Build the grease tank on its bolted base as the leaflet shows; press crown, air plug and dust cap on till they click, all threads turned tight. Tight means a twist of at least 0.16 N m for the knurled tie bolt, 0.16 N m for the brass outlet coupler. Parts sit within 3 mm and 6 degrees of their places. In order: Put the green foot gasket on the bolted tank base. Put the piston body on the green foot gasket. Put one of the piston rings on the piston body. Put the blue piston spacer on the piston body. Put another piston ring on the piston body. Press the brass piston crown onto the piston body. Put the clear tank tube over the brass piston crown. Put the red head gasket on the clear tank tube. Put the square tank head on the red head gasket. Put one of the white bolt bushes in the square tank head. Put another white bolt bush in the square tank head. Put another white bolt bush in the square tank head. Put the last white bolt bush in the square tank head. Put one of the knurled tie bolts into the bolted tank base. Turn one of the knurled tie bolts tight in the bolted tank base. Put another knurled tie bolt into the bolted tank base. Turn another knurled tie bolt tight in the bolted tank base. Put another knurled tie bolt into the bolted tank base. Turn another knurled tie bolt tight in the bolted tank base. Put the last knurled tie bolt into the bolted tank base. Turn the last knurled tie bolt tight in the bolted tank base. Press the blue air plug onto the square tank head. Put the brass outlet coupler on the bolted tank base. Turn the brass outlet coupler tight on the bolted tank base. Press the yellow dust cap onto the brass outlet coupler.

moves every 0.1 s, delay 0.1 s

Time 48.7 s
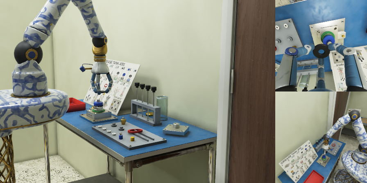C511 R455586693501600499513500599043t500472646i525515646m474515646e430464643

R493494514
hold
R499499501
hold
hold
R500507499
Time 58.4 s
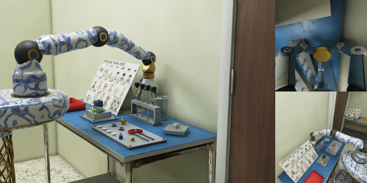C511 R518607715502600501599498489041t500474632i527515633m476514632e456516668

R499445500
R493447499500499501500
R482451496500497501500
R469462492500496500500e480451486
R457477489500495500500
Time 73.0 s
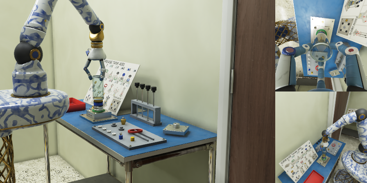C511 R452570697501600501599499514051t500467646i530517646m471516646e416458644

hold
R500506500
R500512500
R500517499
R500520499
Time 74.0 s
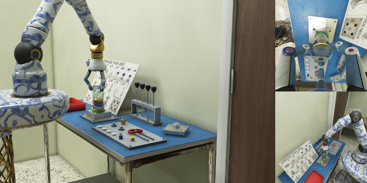C511 R453584697501600501599499514051t500467646i530517646m471517646e421463650

hold
hold
R499502500500501500500t500511496i485491495m514492495
Rt500499500i499500500m501500500
Ri501500500m499500500
R500500499499499500500t500499500i501501500m499500500
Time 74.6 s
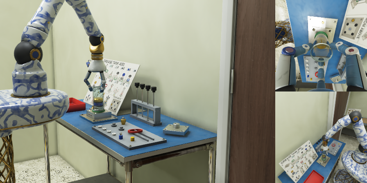C511 R453585697501600502599498513053t500467646i530517646m470517646e421463651

R500493499t500498500i501501500m499500500
R500484500500500500500t500497500i502501500m498501500
R501477498500501500500t500491500i507504500m492505500
R504476494t500490501i508504500m491505500
R512485482499502499500m493504500
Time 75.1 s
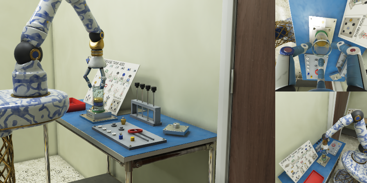C511 R453580697501600501599498514059t500463646i533519646m468518647e419461648

R521496469i503502500
R525508463499502499500
R526516463499502499500
R525520463498503499500
R525521462498503499500
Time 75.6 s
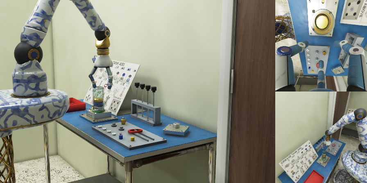C511 R463578681503600500599497510076t500454647i540523646m460523647e420459641

R525520463499502499500
R525520463499502499500
R525521462498502499500
R525521462498502498500
R525520463499503498500
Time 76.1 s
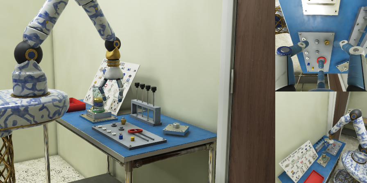C511 R477590660504600497600497506076t500454647i540523646m460523647e432464638

R525520463499503499500
R525521463499502499500
R524520463499502498500
R524519464499502498500
R522518467499502499500
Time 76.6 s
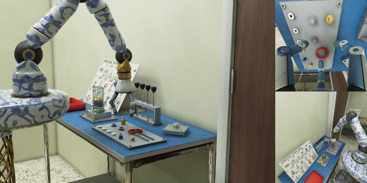C511 R491602639505600495600495501076t500454647i540523646m460523647e445471632

R517515474499502499500
R511510483
R506505491499500499500
hold
hold
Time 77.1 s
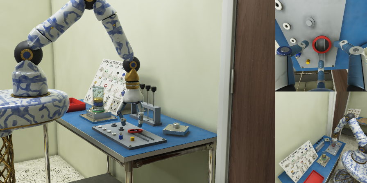C511 R500609626506600493600494499076t500454647i540523646m460523647e453478627

hold
R500505501499499500500
R500511501499498500500
R500514501
R500514501
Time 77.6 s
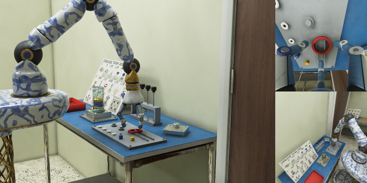C511 R500611626506599492600494501076t500454647i540523646m460523647e455480628

R499513500
R500510500
hold
R500502500
hold
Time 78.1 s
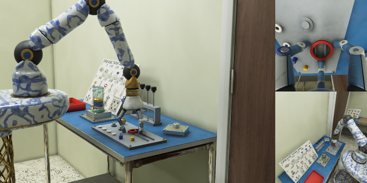C511 R500617627506599492600494501076t500454647i540523646m460523647e458483629

hold
Rt500505500i496497500m504498500
hold
Rm504498500
Rt500505500i496498500m504497500
Rt500505500i496498500m504497500
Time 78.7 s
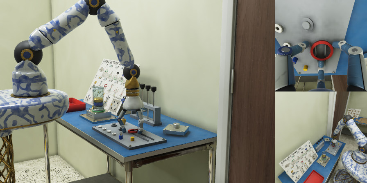C511 R500617627506600492600494501069t500456647i537521646m464521647e458483629

Rt500505500i496498500m504497500
Rt500505500i496498500m501500500
Rt500505500i501500500m500501500
Rt500505500
Rt500505500
Rt500505500
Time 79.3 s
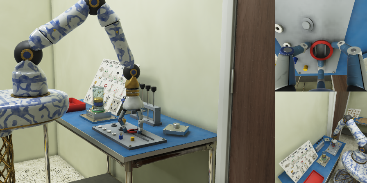C511 R499617627506600492600494501063t500462647i535520646m465520647e458483629

Rt500505500
Rt500502500i498499500m503498500
Rt500505499i493496499m507495499
Rt500508498i488494498m512493497
Rt500510497i488494497
R500498501
R499490502m511494497
R493481509500499500500t500508498
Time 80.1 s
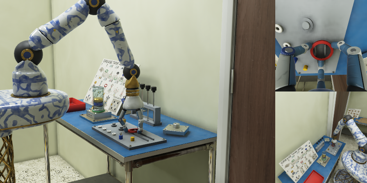C511 R500616627506599492600494501059t500464646i534519646m467519647e457483629

R486475521501498501500e482479503
R480473530502498501500
R477474534502498501500
R475475538502498501500
R474476538502498501500
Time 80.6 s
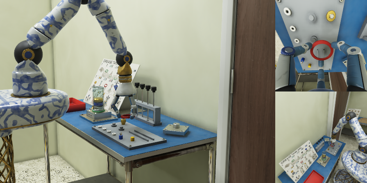C511 R490602641506600495600494504059t500464646i534519646m467519647e447472632

R474476538502498502500
R474475538
R475476538502498502500
R474476538
R475476538502498501500
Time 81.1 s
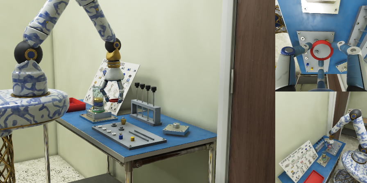C511 R475589663504600499600496508059t500464646i534519646m467519647e432463638

R474476539502498502500
R474476538502498502500
R475477538502498502500
R475478538502498502500
R475480537502498501500
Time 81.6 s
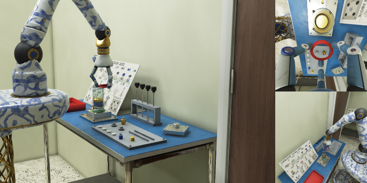C511 R461576685502600502599498511059t500464646i534519646m467519647e420458640

R479488531502498501500
R485499522
R492504513501499501500
hold
hold
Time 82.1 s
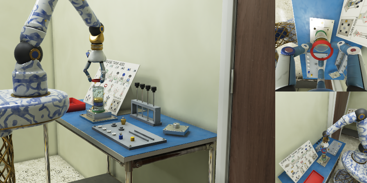C511 R452572697501600504599499514059t500464646i534519646m467519647e416458644

R500500500
hold
R500504500
R500512499
R499516499
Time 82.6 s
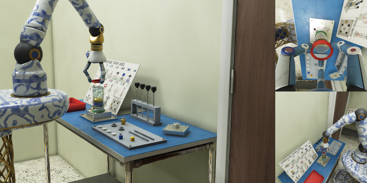C511 R452574698501600505599499514059t500464646i534519646m467519647e417458644

R499515500
R500512500i489494497m512495496
R500510500
R500507500
hold
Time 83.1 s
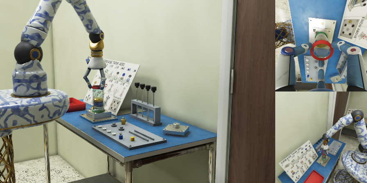C511 R452581698501600504599499514059t500464646i534519646m467520646e420461648

hold
R500500500500501500500t500506499i492496498m508495498
Rt500502500i497499500m503498500
R500500499500500500500t500499500i501500500m499500500
R500499499500499500500t500499500i501501500m499501500
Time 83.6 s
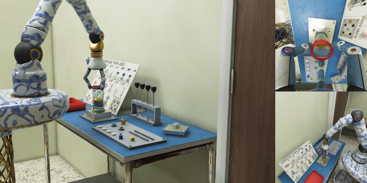C511 R452581698501600505599499513061t500464647i535519646m467520646e420461648

R500491500t500498500i501501500m499501500
R503483498t500498500i502501500m498501500
R515485486t500493500i504503500m495503500
R528492474
R535500468t500495500i502502500m497501500
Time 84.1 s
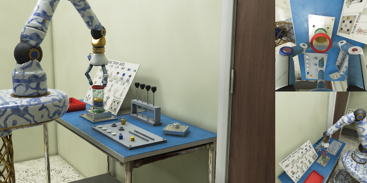C511 R457576693501600505599499514070t500459647i538521646m463522646e419459644

R538505464
R539507463
R540507463t500499500
R540508464
R541508466499500499500
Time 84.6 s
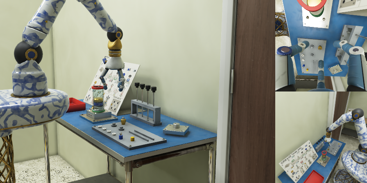C511 R478579673500600504599499514074t500455646i539523646m461522646e428461638

R543508467
R543508469e526514488
R545508471
R546508473
R547508475
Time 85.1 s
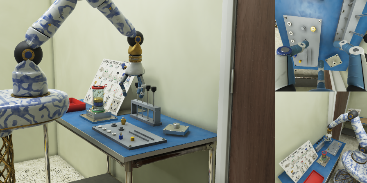C511 R502583655500600503599499514074t500455646i539523646m461522646e442468632

R548508477
R549508478
R549509479499501498500
R548512480
R547516481
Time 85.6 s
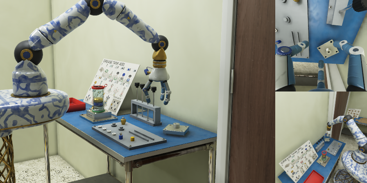C511 R529588642501600502599499513074t500455646i539523646m461522646e458484627

R540526484
R530535487
R517533494
R507526498
R502513500
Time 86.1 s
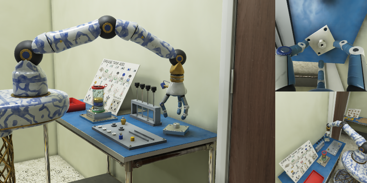C511 R546603635501600502599499513074t500455646i539523646m461522646e471507624

R500504501
hold
hold
hold
hold
R500504500t500506500i495497500m505497500
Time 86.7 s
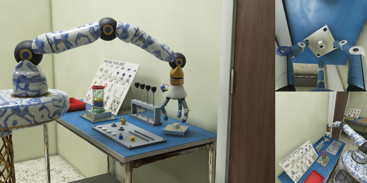C511 R546605635502600502599498513074t500455646i539523646m461522646e472509625

R500510500t500511500i491494500m510495500
R500513500t500508500i493496500m507496500
R500513500t500504499i495497499m505497499
R500511500t500502500i499500500m501499500
R500509500t500501500i499500500
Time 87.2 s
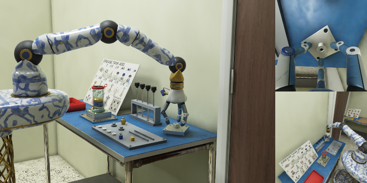C511 R546610636501600502599498513057t500464646i532518646m469518646e473513625

R500505500t500504499i495498499m505497499
Rt500501500i499499500m501499500
Rt500501500i499499500m501499500
Rt500504499i496497499m505497499
Rt500503501i497498501m503499501
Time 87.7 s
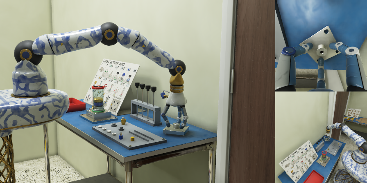C511 R546613636502600502599498513051t500466646i529517646m471516646e473514625

Rt500503501m503498501
Rt500503501i498499501m503499501
Rt500505500i496498500m504498500
Rt500505500i496498500m505497500
Rt500505500i496498500m504497500
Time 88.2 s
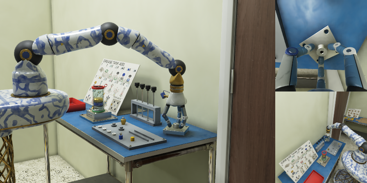C511 R546613636502600502599498513039t500473647i524514646m477514647e473514625

Rt500505500i496498500m504497500
Rt500505500i496498500m505497500
Rt500505500i496498500m505498500
Rt500505500i496497500m505498500
Rt500501500i499499500m502499500
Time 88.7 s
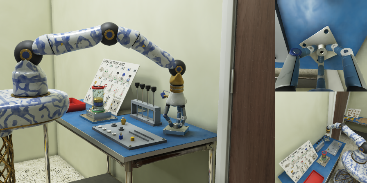C511 R546613635502600502599498513026t500480647i520511647m483510647e473514625

Rt500511494i485491492m515491491
Rt500522487i472484481m528484480
Rt500529481i464480471m535480470
R500498501t500528483i465480473m534481472
R499490501500498500500
R497480501500496500500t500526484m534482473
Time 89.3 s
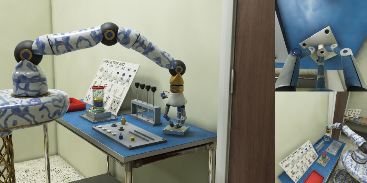C511 R546613636502600502599498513021t500483645i518511646m484508645e473514625

R487471505500493500500
R475465511500489500500
R464467516499486500500
R457473518499485500500
R454478520500485500500
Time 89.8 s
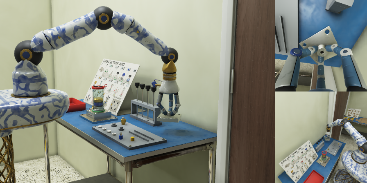C511 R536599640502600501595498530021t500483645i518511646m484508646e466496626

R453479520500485501500
R452479521500484501500
R453480522500484501500
R454480523499485501500
R455480524499485501500i466479473m535483473
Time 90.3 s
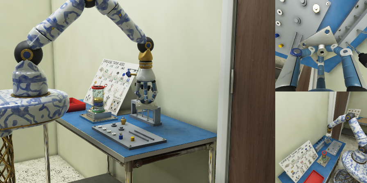C511 R510588652503600502582497557021t500483645i518511646m484508646e450474628

R456480526500485501500
R456480528500485501500
R457480531500485501500
R460480532500485501500
R461480533500486501500
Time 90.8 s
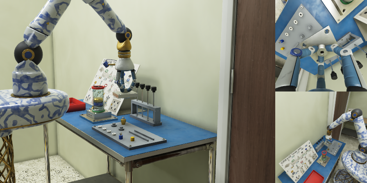C511 R486578667502600502563497578021t500483645i518511646m485508646e434463631

R462480535500488501500
R462480535500493500500
R463481535
R463483534500500501500
R466487533
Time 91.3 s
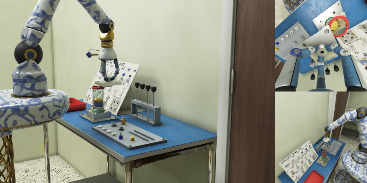C511 R465568686503600502549497587021t500483645i518511646m485508645e421457635

R474496525
R483504515
R492504507i465479472m534484473
hold
hold
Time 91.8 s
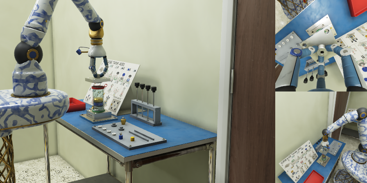C511 R452567697502600502549498587021t500483645i518511646m485508645e418457639

hold
R501505499500499500500e507503500
R501511498
R501511498
R500507499
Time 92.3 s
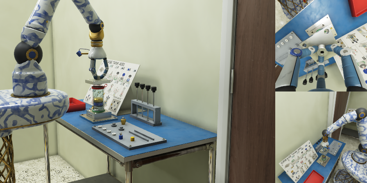C511 R453570697502600502549498587021t500483645i518511646m485509645e420458639

R500506499
R500506499
R500503500
hold
hold
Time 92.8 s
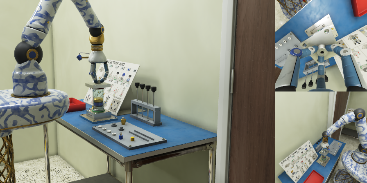C511 R453574697502600502549498587021t500483645i518511646m485509645e422459641

R500500500t500518490i473484482m531485478
Rt500504500i485491494m514496495
Rt500472508i518510507m483512507
Rt500446505i545526504m460524506
Rt500445500i543526502m454526502
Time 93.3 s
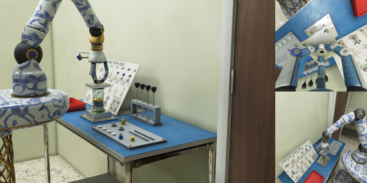C511 R453573697502600502549497587027t500478648i520511647m483510647e422459641

Rm458523495
Rt500481494i519511494m472515492
Rt500491497m485508495
Rm495503498
R500500500t500497499
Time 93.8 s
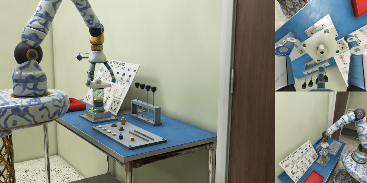C511 R453574697502600502549498587142t500419647i568539648m429541647e422459641

hold
R500497500t500511500i496498500m505497500
R500491500t500514500i491495500m510494500
R500486499t500512500i490494500m510494500
R500485496t500508500i491495500m510494500
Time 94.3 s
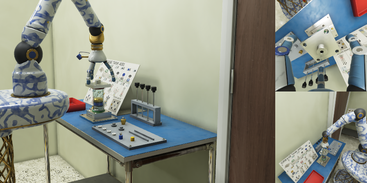C511 R453572697502600502549498587135t500426647i566538647m434538647e421459640

R501486493t500506500i491495499m510494500
R502487489t500505500i491495500m510494500
R503492482499501500500t500505500i491495500m510494500
R504498473499502500500t500506500i490494500m510494500
R505503467500502501500t500507500i490494500m510494500
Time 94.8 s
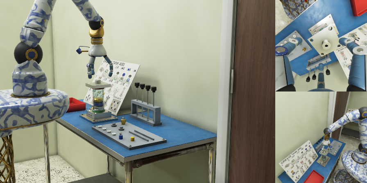C511 R454565691502600502549498587105t500437647i552530647m449529647e417456635

R505506465t500508500i490494500m510494499
R505508465499502500500t500508500i490494496m510494495
R505508465499502500500t500508500i490494492m510494491
R505508465t500508499i490494488m511494487
R505508465500502500500t500510497i490494489m510494490
